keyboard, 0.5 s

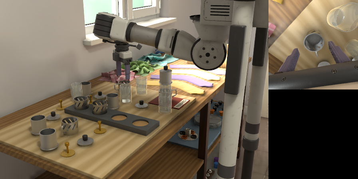R -63 441 1470, 1 100 0, 49 -1 -87, 77. Base. Camera 540, -1 33 94, 100 2 0

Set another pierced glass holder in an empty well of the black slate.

> d3 f46 e4 x23
